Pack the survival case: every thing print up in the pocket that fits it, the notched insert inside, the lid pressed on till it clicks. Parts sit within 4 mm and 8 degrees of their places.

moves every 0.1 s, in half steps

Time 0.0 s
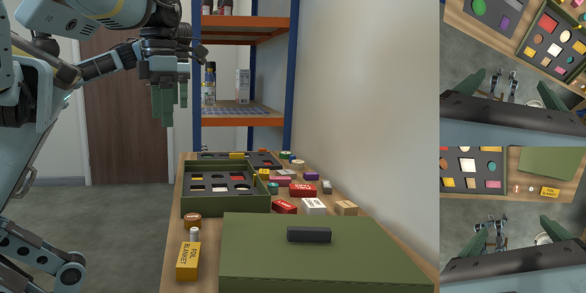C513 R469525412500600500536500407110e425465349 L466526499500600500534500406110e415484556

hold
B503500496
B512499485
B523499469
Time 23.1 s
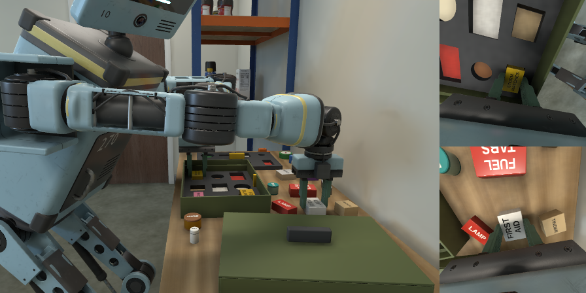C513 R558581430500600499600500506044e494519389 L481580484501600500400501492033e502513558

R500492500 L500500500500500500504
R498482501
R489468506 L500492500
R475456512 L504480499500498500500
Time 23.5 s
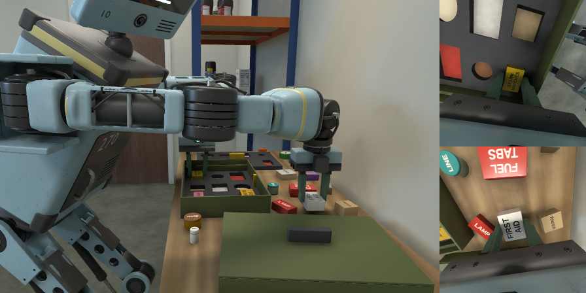C513 R556576431500600499600500506044e494517387 L481579484500600500400500492037e502513558

R455448523500498500500 L515462501500496500500
R437450533 L533450504500492500500
R425458541e492474469 L558454511500486500500
R420466545e493474477 L581464516500482500500
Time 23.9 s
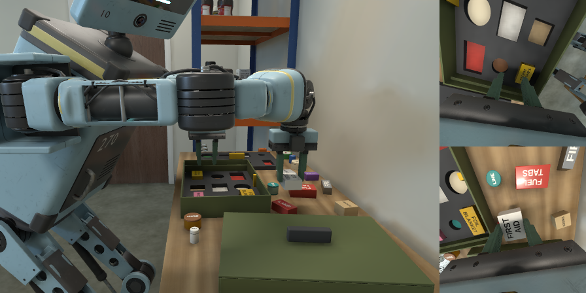C513 R542566439501600500600499507044e492511380 L491569486500600500401500484037e500508562

R418482545e495486485 L595480520500478500500
R415494544501498502500e497492490 L600494525500476500520
R415502544 L602500528500476500500
R418500545500498500500 L602500530499476498500
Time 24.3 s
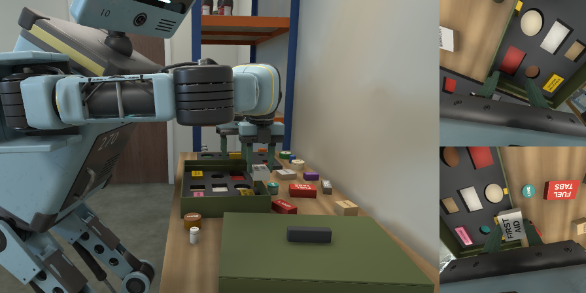C513 R526564447501600500600499508044e492508378 L510568491500600500405500469057e497507567

R416508546 L597502534499476498500e495502510
R418512545501498502500e504502518 L598500538499476498500e499498504
R423524542e505504522 L597500540500476500500e501500497
R432534537 L597498540499476498500
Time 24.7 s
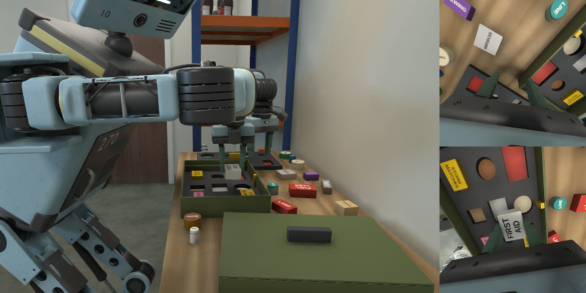C513 R506568458501600500600499509044e493509381 L534568501500600500414500449057e496507568

R449544525 L592504544501476497500
R468538519 L592500546501476497500
R484528509 L592500550500476500500
R494514502 L590500551500476500500
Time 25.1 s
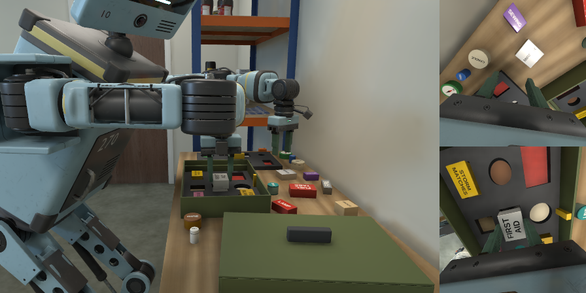C513 R500576461501600500600499509044e493514385 L555568511500600500425500434057e498509565

R500504500500498500500 L584506553499478498500e515502474
L574512548501480497500e512500473
L554522537501484497500
L535534523500490500500
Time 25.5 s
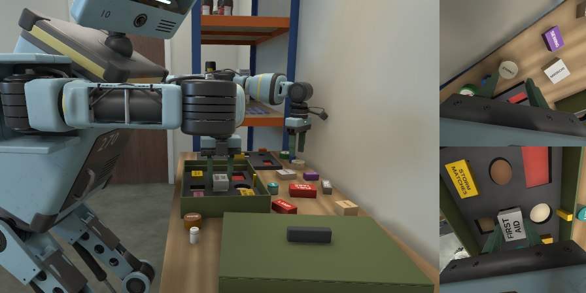C513 R500576461501600500600499510044e493514385 L569572521500600500435500424057e501510559

L519530513
L508518504
R500500500 L502506499501500497500
hold
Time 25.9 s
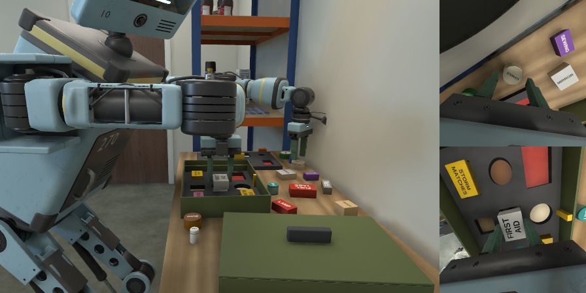C513 R500576461501600500600499510044e493514385 L571575522500600500435500424057e502513557

hold
hold
hold
R501502502 L498510501
R501504502500502500500 L498522501
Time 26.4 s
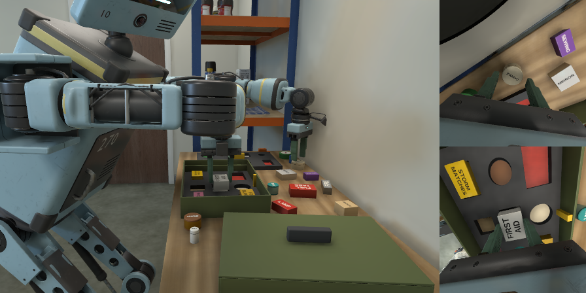C513 R500576462501600500600499510044e493514385 L571576522501600500435501424057e502513558

R501508502 L501528502
R500512500 L500528500
R500514500 L500518500
R500514500 L500508500500500500487
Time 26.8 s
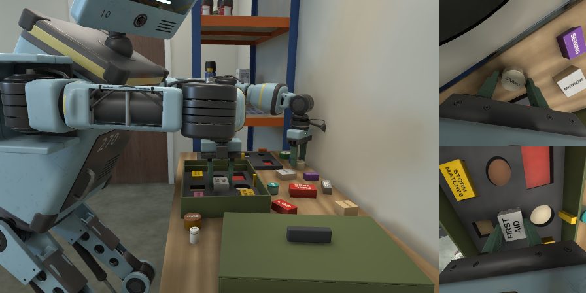C513 R500579462501600500600499509044e493516385 L571581522501600500435501424057e502516557

R500512500
R500508500 L499502498
hold
hold
hold
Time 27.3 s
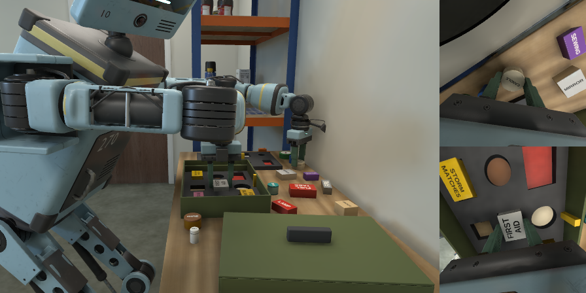C513 R500580462501600500600499509044e493517385 L571581522501600500435501424046e502516557

R500500500500500500504 L500492500
L497482499
R500492500 L491464490
R499482498 L481450479
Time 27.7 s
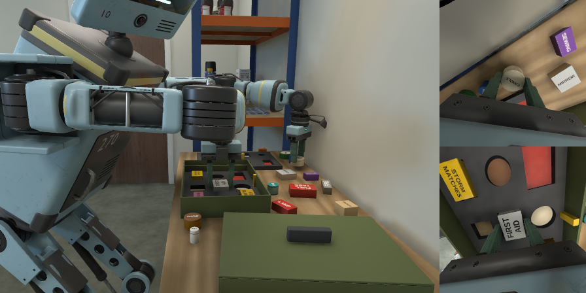C513 R500580462501600500600499509048e493517385 L570578521501600500435501424046e502514558

R496466489 L462444462
R493454477 L447448446e492464513
R486454456 L436458432
R479462435e484472436 L433470427
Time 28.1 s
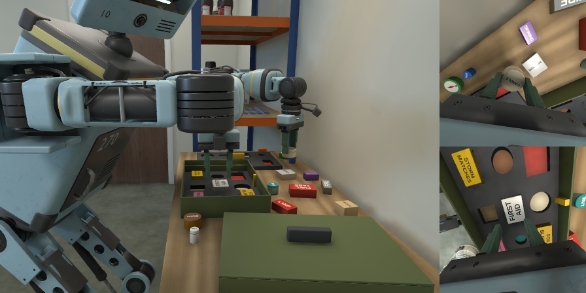C513 R498570455501600500600499509048e492512379 L557566508501600500435501424046e500507561

R474478418e475478422 L430486426
R473490408 L430494426
R471500404 L430498426
R469502403 L430500426
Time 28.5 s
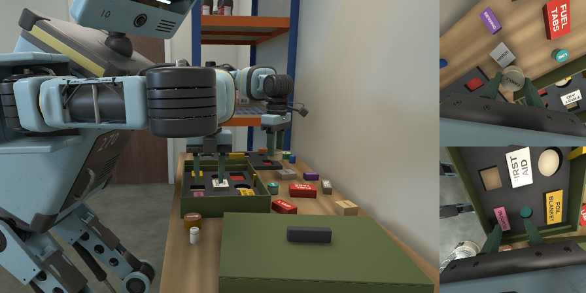C513 R493568437501600500600499509048e485510360 L543564493501600500435501424046e501506558

R469500405499498503500 L430502426
R470500407e437498415 L430500426e516490463
R473508416e439502427 L430500426e513488456
R477516430e442508439 L433500427e514492453
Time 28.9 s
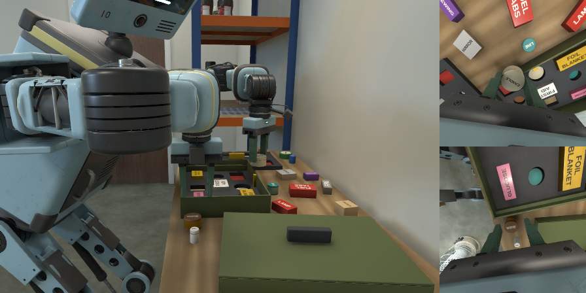C513 R486569414500600500600500510048e472510341 L526564475501600500435501424046e504504551

R485526452 L437504434e514496451
R494532475 L446508444
R497526490 L462524462
R499514498 L478536478
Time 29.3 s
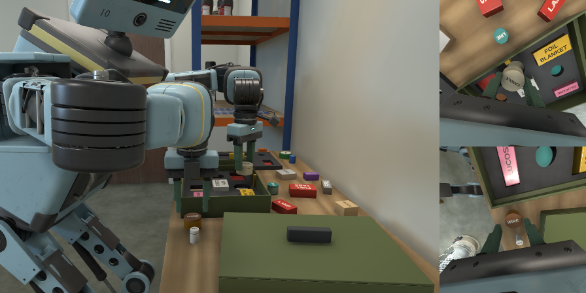C513 R484575409500600500599500510048e466513335 L516568464501600500435500424046e507505541

R500506500 L491542490
L499540496
L500528500
L500516500
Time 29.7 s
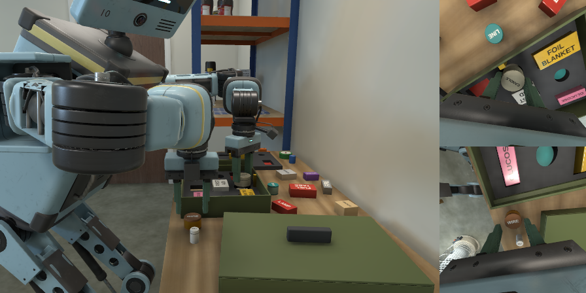C513 R484575409500600499600500510048e466514335 L515575463501600500435500424046e508509540

hold
hold
L500500500
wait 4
R503510501 L500502500
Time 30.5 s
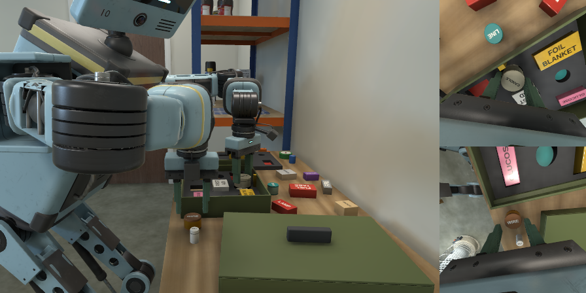C513 R485575409500600499600500510048e466514335 L515576463501600500435500424046e508510540

R503520501499498498500 L500504500
R501526502 L500510500
R501526502 L500512500
R500518500 L500514500
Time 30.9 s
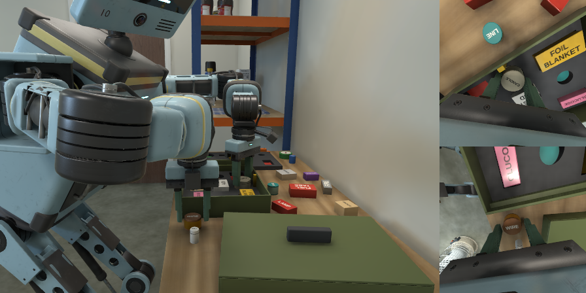C513 R485581409501600499599499511048e466517335 L515578463501600500435500424046e508511540

R500508500502500499488 L500514500
L500512500
R500500500500500500500 L500506500
L500502500
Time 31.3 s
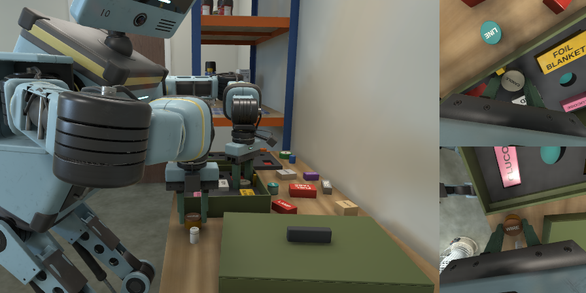C513 R485581409501600500599499511038e466517335 L515580463501600500435500424046e508512539

hold
hold
R500492500 L500502500500500500504
R500480500 L500500500
R500466500 L500492500
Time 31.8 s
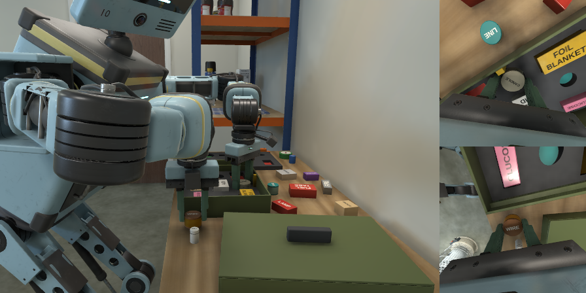C513 R485579409501600500599499511038e466516335 L515580463500600500435500424050e508513539

R500452500 L500482500e500482500
R499446504 L500466500
R502448512e509464510 L504452501
R506458532 L517444507
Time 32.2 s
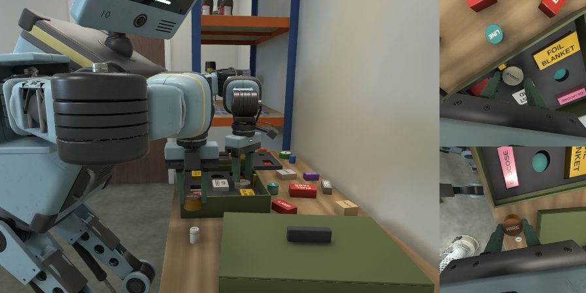C513 R485568411501600500599499511038e467510336 L515573463501600499435500424050e508508540

R511472553 L530446516
R514486575 L552448525
R519496591 L572454536500502500500
R519500599 L582468541
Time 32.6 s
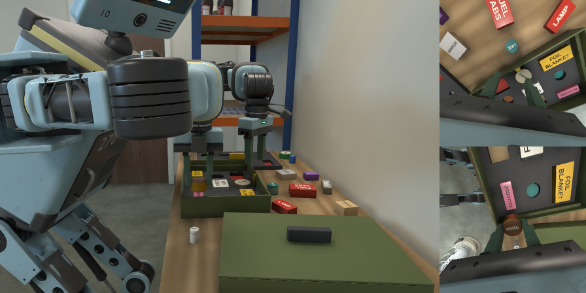C513 R487564424501600500599499511038e479507350 L524563467501600500435500424050e506503544

R520500601500502500500e557490599 L587484543
R519500599 L582496541
R519500599 L575500537
R519500599 L555508527e501502497
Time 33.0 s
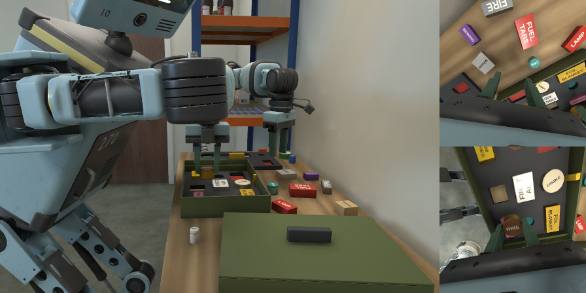C513 R492564449501600499600500510038e490506372 L544560478500600500435500424050e506504545

R520500601 L535512516
R518502601e518500601 L515514508
R517508599e510498598 L504512501
R517522593 L500508500
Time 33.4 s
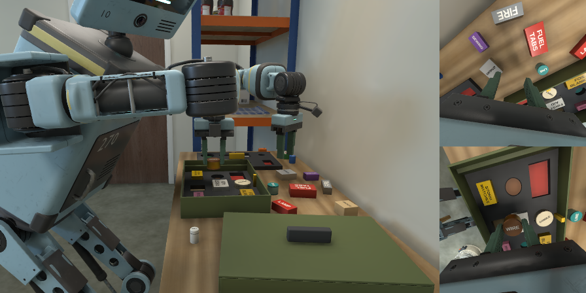C513 R496565471500600499600500510038e494507394 L549563480501600500435500424050e506505545

R517536581 L500504500
R513542559
R508542537
R506530517
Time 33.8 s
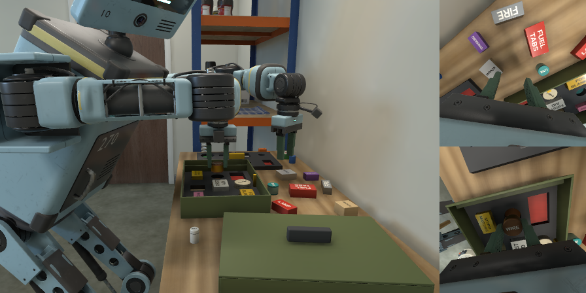C513 R498573485501600499600500510038e494512409 L549563480501600500435500424050e506505545

R502516506500502500500
R500506500
hold
R502500499
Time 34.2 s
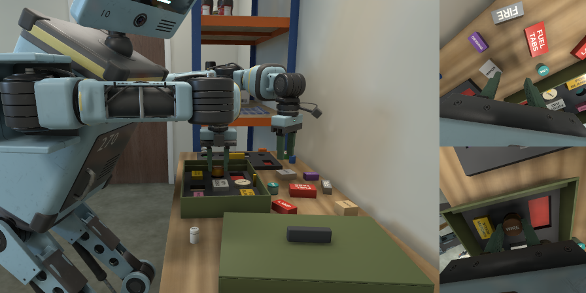C513 R498576486500600499600500509038e493514409 L549563480501600500435500424050e506505545

hold
hold
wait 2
R500502500
R498504501502500499500
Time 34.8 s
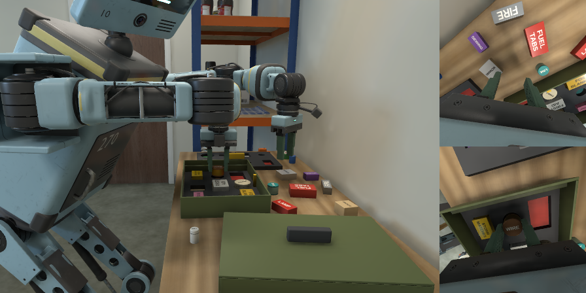C513 R498576486501600499600499509038e493514409 L549563480501600500435500424050e506505545

R498508501
R500512500
R500516500
R500516500
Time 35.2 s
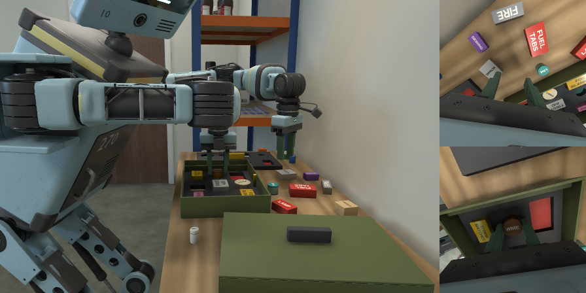C513 R498579486501600500600499509038e494515409 L549563480501600500435500424050e506505545

R499512498
R500506500
R500502500
hold
R500500500
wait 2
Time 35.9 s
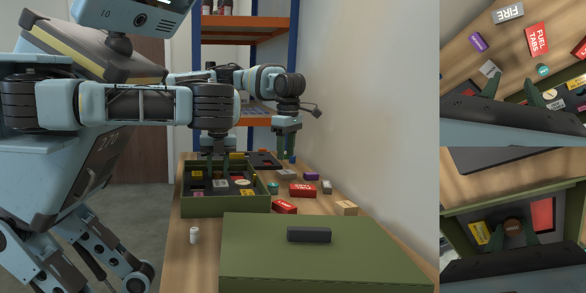C513 R498580486501600500600499509038e493516409 L549563480501600500435500424050e506505545

L503498495500496500504
L506498486500490500500
L514502464500474500500
L522512445500456500500
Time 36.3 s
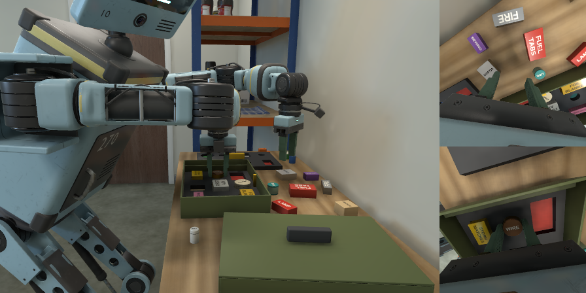C513 R498580486501600500600499509038e493516409 L550563478501600500440500420054e507505540

L527526428500444500500
L529538426500442500500
L523546440500452500500
L518544458499466498500
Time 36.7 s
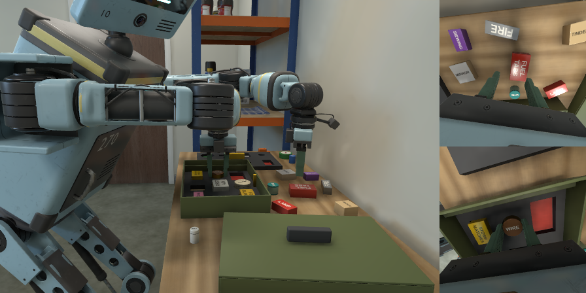C513 R498580486501600500600499509038e493516409 L556571461500600500480500402054e510511522

L510532478499484498500
L504518492500494500500e498502488
hold
hold
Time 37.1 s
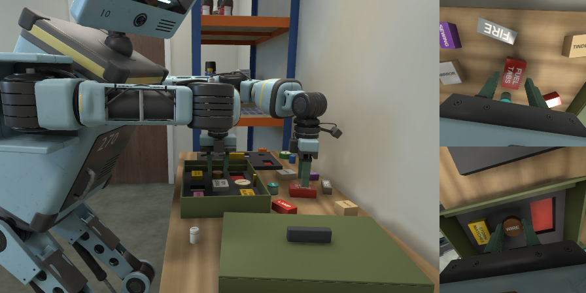C513 R498580486501600500600499509038e493516409 L558575458500600500488500401054e509512518

hold
hold
hold
L500510500
L500520500
